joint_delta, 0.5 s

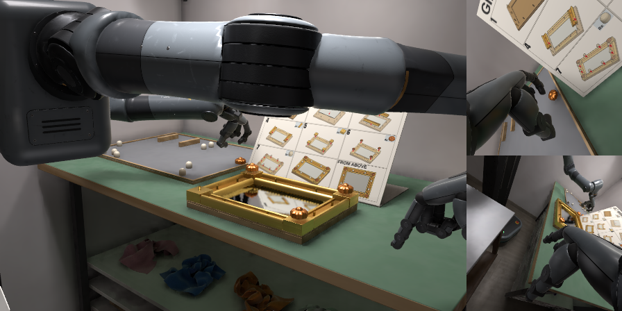R joints 33 87 -38 70 128 -94 -105, 456 -525 104, -1 1 -100, -10 100 1, 71, tips 17 -13 122, 29 105 124, 6 43 75, -13 40 67. L joints 34 47 -43 103 14 -90 59, 622 272 83, -3 31 -95, -95 -30 -7, 27, tips 17 -16 108, 27 -76 109, 6 -44 75, -13 -40 66. Torso joints 626. Base. Camera -112 -860 393, 53 81 -25, 84 -55 1

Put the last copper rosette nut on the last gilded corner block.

R500501500501501500500499t500500500i500500500m500500500r500500500 L572441464283482556527499t500500500i500499500m500499500r500500499 B500500500
